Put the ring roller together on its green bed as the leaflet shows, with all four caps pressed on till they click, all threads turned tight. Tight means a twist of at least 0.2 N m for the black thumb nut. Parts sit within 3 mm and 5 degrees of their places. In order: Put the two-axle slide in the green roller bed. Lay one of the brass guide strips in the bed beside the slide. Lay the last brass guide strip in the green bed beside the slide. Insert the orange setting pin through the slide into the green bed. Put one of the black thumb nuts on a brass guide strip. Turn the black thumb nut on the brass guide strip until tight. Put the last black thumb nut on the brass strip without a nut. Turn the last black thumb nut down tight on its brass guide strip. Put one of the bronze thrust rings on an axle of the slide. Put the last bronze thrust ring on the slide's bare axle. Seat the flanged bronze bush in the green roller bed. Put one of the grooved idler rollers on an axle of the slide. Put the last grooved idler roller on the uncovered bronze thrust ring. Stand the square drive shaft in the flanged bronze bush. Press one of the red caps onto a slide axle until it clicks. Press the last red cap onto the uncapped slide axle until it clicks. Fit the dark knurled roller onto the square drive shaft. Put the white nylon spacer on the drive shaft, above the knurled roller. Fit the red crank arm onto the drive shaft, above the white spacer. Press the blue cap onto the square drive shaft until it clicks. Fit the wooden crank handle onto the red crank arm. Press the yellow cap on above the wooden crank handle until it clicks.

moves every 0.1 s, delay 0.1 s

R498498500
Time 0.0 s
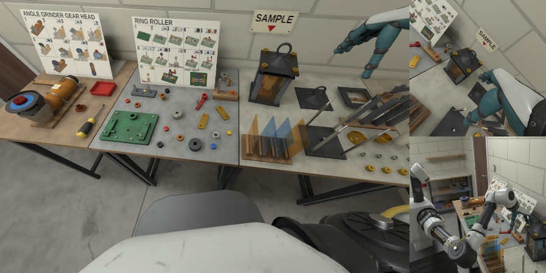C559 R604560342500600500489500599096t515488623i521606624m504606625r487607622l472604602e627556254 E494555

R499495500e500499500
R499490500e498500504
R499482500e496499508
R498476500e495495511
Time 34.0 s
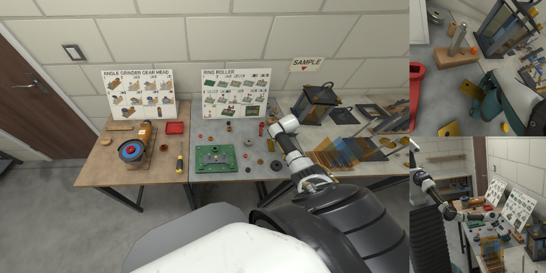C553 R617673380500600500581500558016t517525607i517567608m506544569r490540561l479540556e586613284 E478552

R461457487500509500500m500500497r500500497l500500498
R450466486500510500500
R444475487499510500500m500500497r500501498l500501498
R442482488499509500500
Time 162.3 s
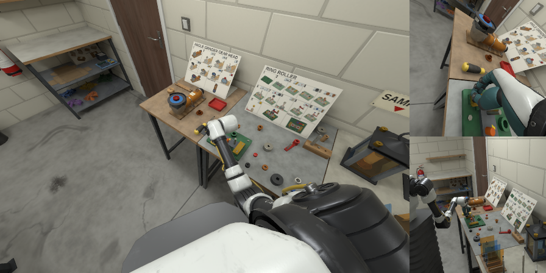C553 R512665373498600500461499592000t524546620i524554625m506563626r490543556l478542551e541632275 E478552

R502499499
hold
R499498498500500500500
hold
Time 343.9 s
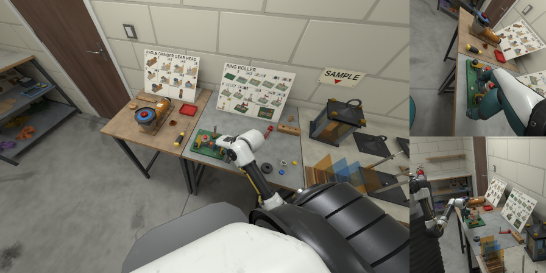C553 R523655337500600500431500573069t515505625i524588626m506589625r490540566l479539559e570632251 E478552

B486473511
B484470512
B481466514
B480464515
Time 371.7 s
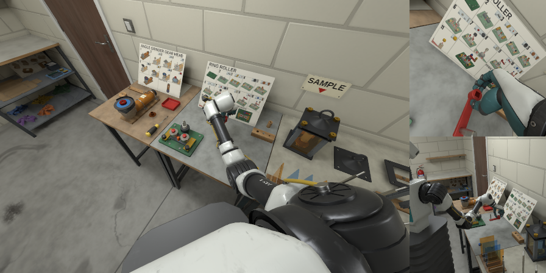C553 R522647393500600500521500598022t515528624i524564625m506565625r490541557l478542551e532622294 E478552

R445482493500461500500
R445484491500460500500
R446486491500461501500
R445489491500460501500
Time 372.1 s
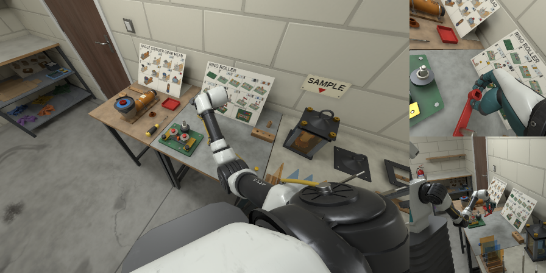C553 R500641390501600500467500594022t515528624i524564625m506565625r490542556l478542551e524620295 E478552

R446491491500461501500
R447495492500460501500
R451499493500463500500
R462502495500471500500
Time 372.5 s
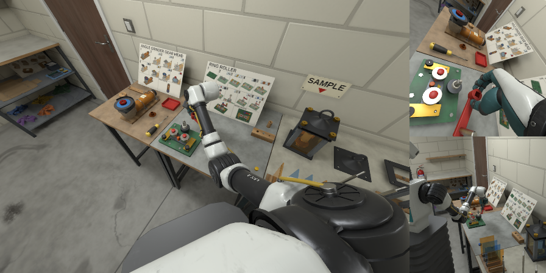C553 R479639388500600500423500564022t515528624i524564625m506565625r490542556l478542551e517613300 E478552

R475504496499481500500
R489502498499490501500
R496500498
hold
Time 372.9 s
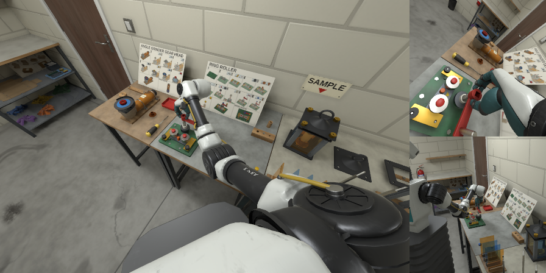C553 R473641387500600500413500549022t515528624i524564625m506565625r490542556l478542551e515609303 E478552

hold
R499499498
R499500497500499500500
R499502496500498500500
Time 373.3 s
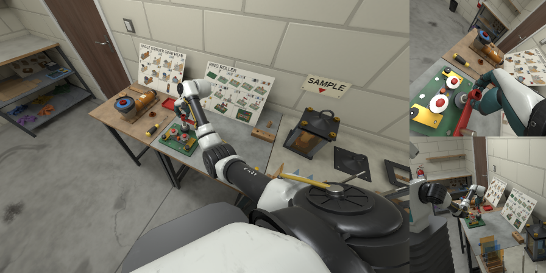C553 R473641387500600500413500549022t515528624i524564625m506565625r490542556l478542551e515610303 E478552

R500503497
R500504498
R500504499
R500505499
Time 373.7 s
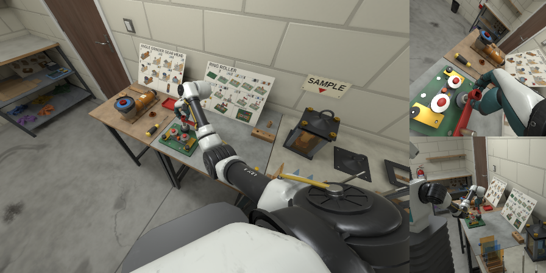C553 R473643386499600500412500548022t515528624i524564625m506565625r490542556l478542551e515610302 E478552

R499505499
R499505498
R499504498
R500504498
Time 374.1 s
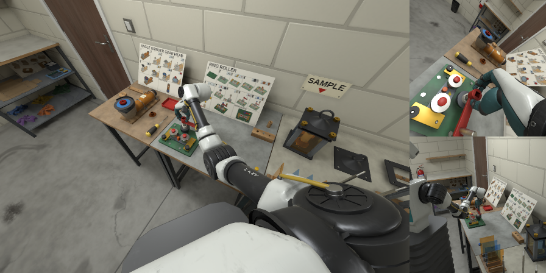C553 R473646386499600499412500548022t515528624i524564625m506565625r490542556l478542551e515611302 E478552

R500504499
R500504499
R499504499
R499504498
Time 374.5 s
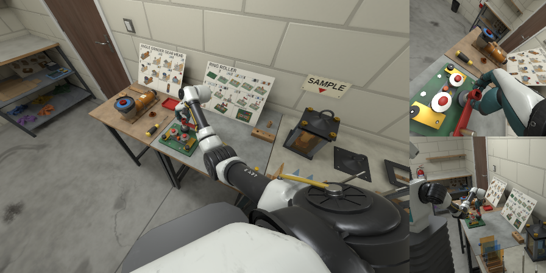C553 R473648387499600499412500548022t515528624i524564625m506565625r490542556l478542551e515611302 E478552

R499504498
R500504498
R500504499
R500504499
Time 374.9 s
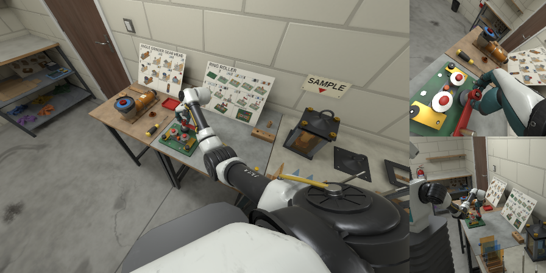C553 R473651386499600499412500548022t515528624i524564625m506565625r490542556l478542551e516611301 E478552

hold
hold
hold
Rt501513497i499493498m500494498
Rt500499500i500499500m500499500
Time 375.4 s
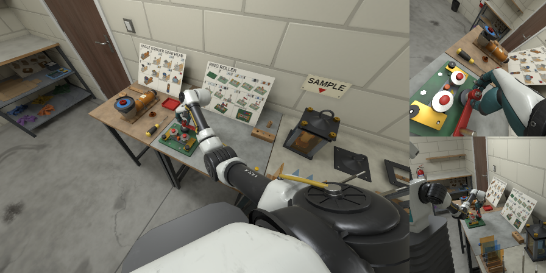C553 R473652387499600499412500548023t515527624i524564625m506565625r490542556l478542551e516611301 E478552

R499497498t500498500i500502500m500502500
R499496498t500497500i500504500m500504500
R499490499t500495500i500508500m500507500r500499502l500499501
R500483499m500506500r501497503l500500503
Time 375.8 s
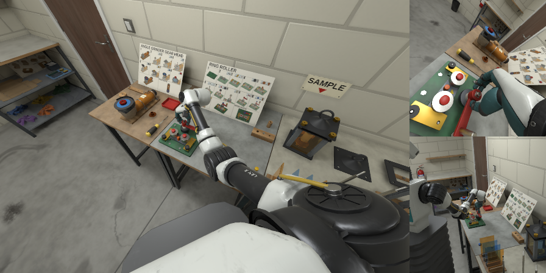C553 R473651386500600499412500548031t515523624i524569626m506570625r490542557l478542552e516611301 E478552

R499471499t500498500i500503500m500503500r500499506l500499504
R501464496500501500500r500500504
R511465484500505500500r500499503l501497504
R524474469500509499500r500500502l501498503
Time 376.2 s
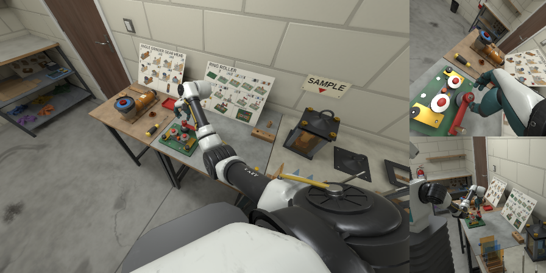C553 R475638385499600500414499550036t515521624i524572626m506573625r490540562l478540556e516612301 E478552

R534487456500513499500r500500502l501499503
R540496450500515500500r500500502
R543504449499516500500r500500502
R545509451499517500500
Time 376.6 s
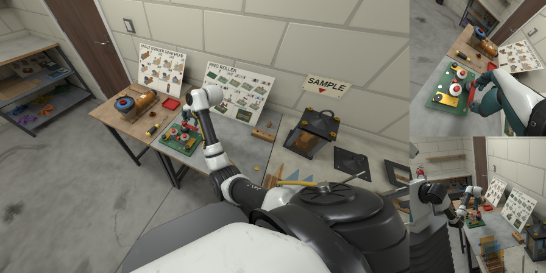C553 R490636367499600501425499566036t515521624i524572626m506573625r490540565l479539559e523626285 E478552

R546513455499517499500r500501501
R548517456499517499500
R549520459499517499500
R550523460499517500500
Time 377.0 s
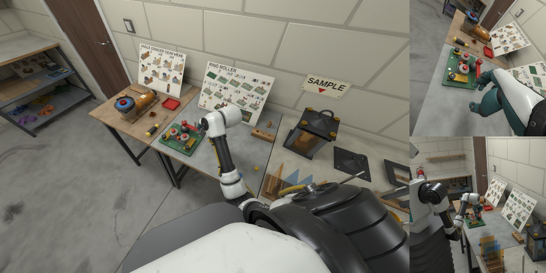C553 R511644348500600500445500584036t515521624i524572626m506573625r490540566l479539559e538635265 E478552

R549524462500517500500
R548526462500518499500
R546528462500520499500
R543530463500522500500
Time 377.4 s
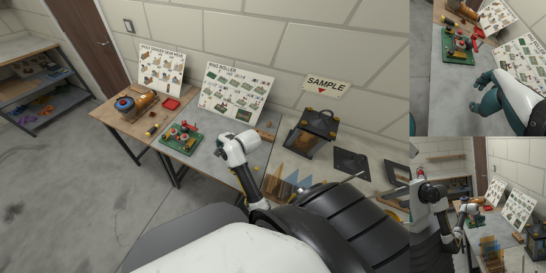C552 R528653335500600500466500594036t515521624i524572626m506573625r490540566l479539559e561634243 E478552

R540534463500523500500
R536538464499522499500
R527532472499516499500
R518523482500509499500
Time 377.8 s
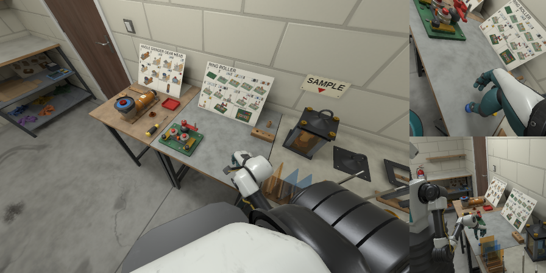C552 R543667322500600500493500600036t515521624i524572626m506573625r490540566l479539559e573627223 E478552

R509511492
hold
hold
hold
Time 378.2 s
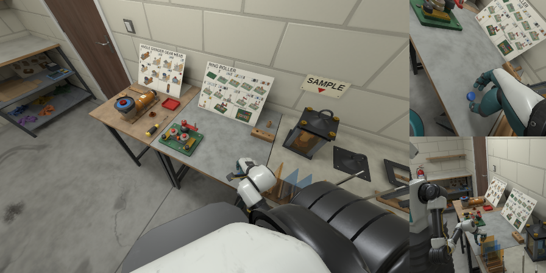C552 R546670320500600500496500600036t515521624i524572626m506573625r490540566l479539559e575624221 E478552

R498499500
hold
R498502500t500506500i500494500m500495500
R498508500
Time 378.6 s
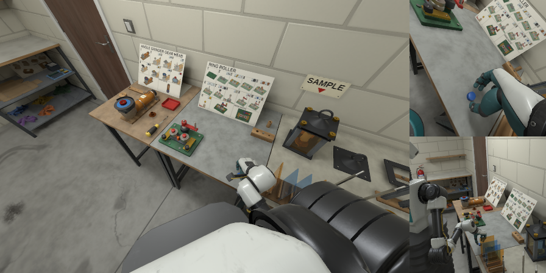C552 R546671319500600500496500600033t515523625i524571626m506571625r490540566l479539559e575625220 E478552

R497511500500501500500t500505500i499494500m500495500
R498509501t500505500i499494500m500495500
R498506501t500504500i500494500m500495500
Rt500504500i500494500m500495500
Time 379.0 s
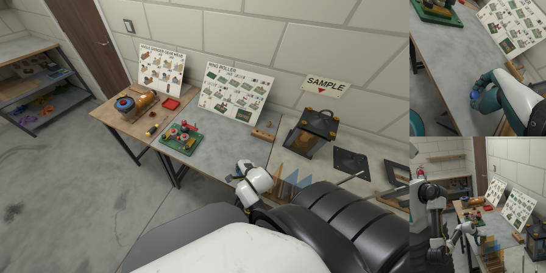C552 R545674319500600500497500600020t515529625i524563626m506564625r490540566l479539559e573625220 E478552

Rt501500500i500499500m500495500
Rt501505499i499497499m500498499
Rt502515495i499493497m500495497r500500498l500501498
Rt502524492i498489496m500492496r500500497l501500497
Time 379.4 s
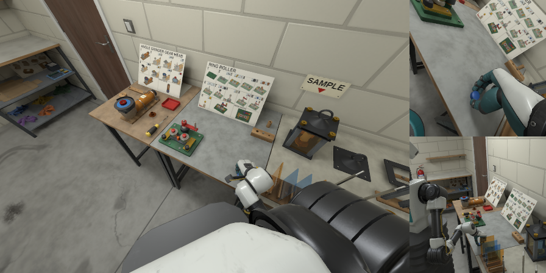C552 R545675320500600500497500600017t515530624i524561626m506562625r490540565l479539559e572625220 E478552

R499498500t502525491i498488496m500490496r500500497l501500497
R499497500i498487496r500500497l501500498
R499493501r500500497l500500498
R498486501i498487495m500489495r500500497l500500498
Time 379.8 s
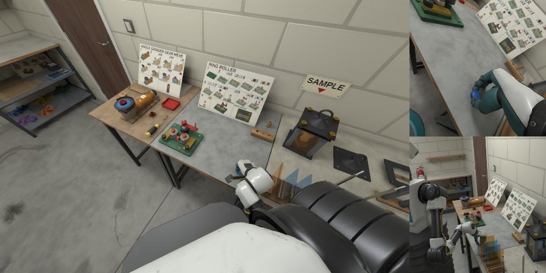C552 R545673319500600500497500600015t514531624i524561626m506563625r490540561l479539555e573625220 E478552

R493474507500497500500r500500497l500500498
R483459517499493500500
R473451528499489500500r500501498l500501498
R465452536500485500500
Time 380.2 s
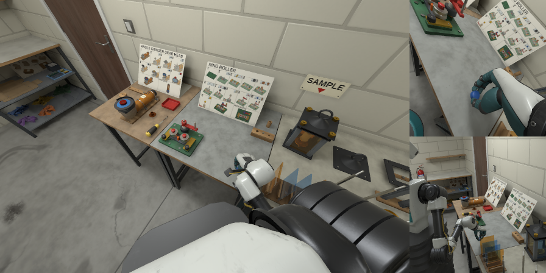C552 R538658327500600500486500599015t514531624i525560625m507562625r490541558l479540552e571629229 E478552

R461459541500483500500
R458463544500482500500t504524491r499501498l500501499
R456467545500482500500
R454470545500483500500
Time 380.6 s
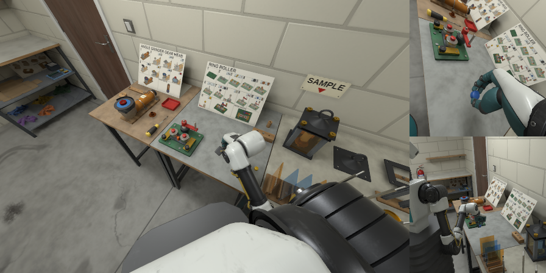C552 R524645342500600500465500594015t515531624i525560625m507562625r490542556l478541551e554636254 E478552

R453474544500485500500r500502499l500501499
R451476544500486500500
R450479543500487500500
R448483543501488500500
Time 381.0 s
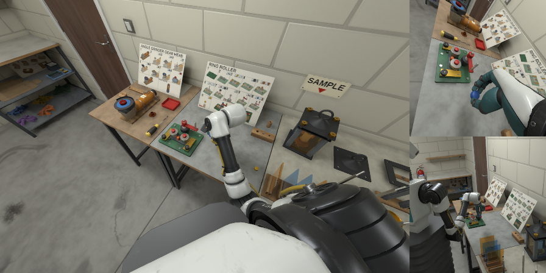C553 R505636359500600499447501585015t515531624i525560625m507562625r490543556l478542550e531631276 E478552

R447488542501490500500
R447495542501492500500
R449505541501493501500
R454519540501495501500
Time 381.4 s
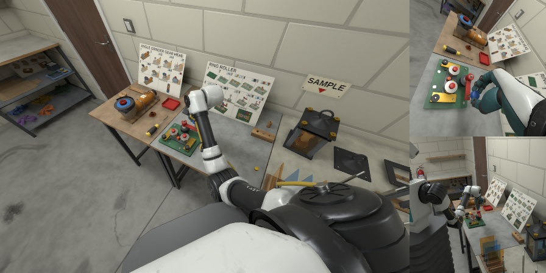C553 R485634376501600499436501577015t515531624i525560625m507562625r490543556l478542550e516620290 E478552

R463525533501496501500
R476521523
R487513512
R495506504501500500500
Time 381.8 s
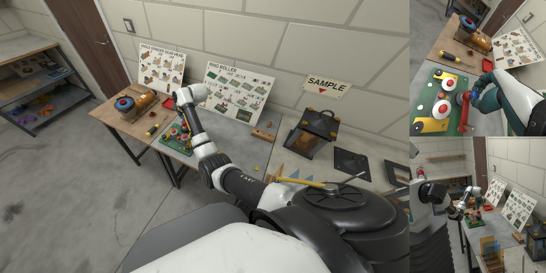C553 R474642387500600499433501574015t515531624i525560625m507562625r490543556l478542550e511613296 E478552

R499501499501500500500
hold
hold
hold
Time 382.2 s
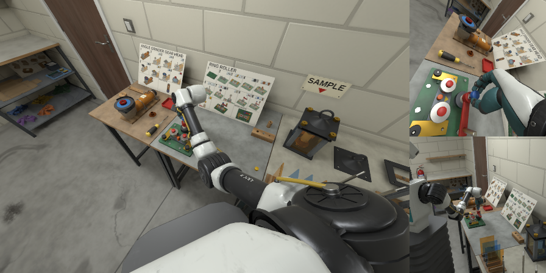C553 R473643387500600500433500574015t515531624i525560625m507562625r490543556l478542550e511613297 E478552

R498501498501500496500
R497502496502500491500
R497501496501500492500
R499499497501500496500
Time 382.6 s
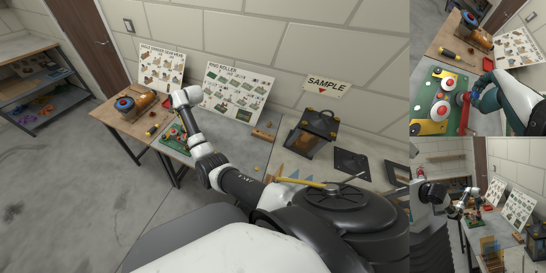C553 R473644386509600501433505574015t515531624i525560625m507562625r490543556l478542550e508612296 E478552

R500501499
R500503499t505524491m499489495
R500505499
R500505499
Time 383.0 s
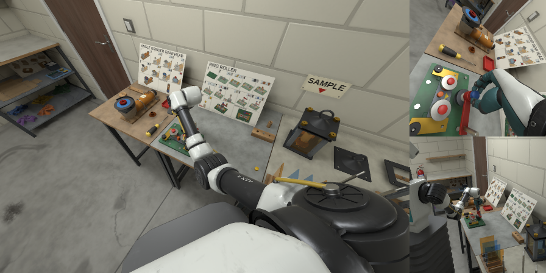C553 R473646387509600502433505574015t517531624i525560625m506562624r490543556l478542550e508613295 E478552

R499504499
Rt502523491m499490496
hold
hold
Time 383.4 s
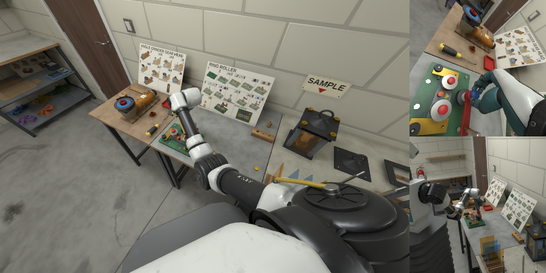C553 R473647387509600502433505574015t517531624i525561625m505561624r490543556l478542550e508613295 E478552

hold
R500500498t501526490i497486495m500489495
R500502498t501527490
R500505498
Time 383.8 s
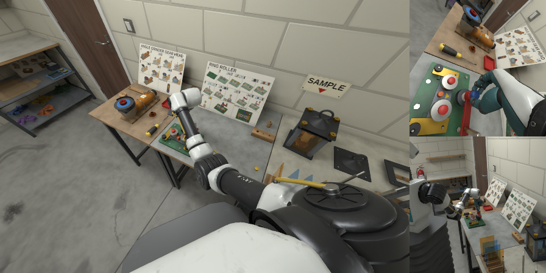C553 R473647387509600502433504574014t517531624i525561625m505561624r490543556l478542550e508613295 E478552

R500507498t501527489
R500509498
hold
hold
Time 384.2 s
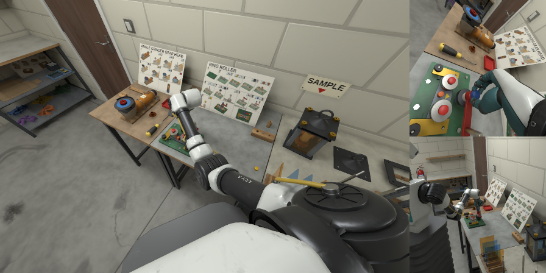C552 R473648387508600503433504574014t516531624i525560625m505561624r490543556l478542550e508613296 E478552

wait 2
Rt501514496i498493498m500494498
R500506498t500501500i500499500m500499500
R500505498t500498500i500502500m500502500
R500503499t500497500i500505500m500504500
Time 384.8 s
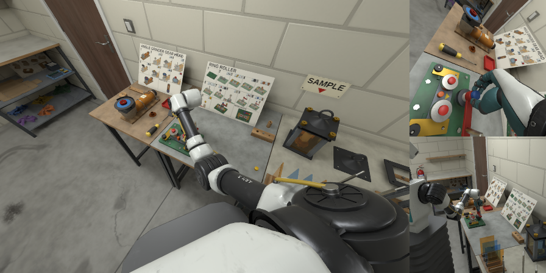C552 R473648387508600502433504574017t515529624i525560625m505562624r490543556l478542550e508613296 E478552

R500497498t500491499i501513500m500512500r500499502l500499501
R501487498t500489499i500515500m501515501r500496504l501498505
R502470498500501500500t500493500i499510500m501514502r500499505l500499504
R507456499500502500500t500498501i499502500m501503501r500499503l500500504
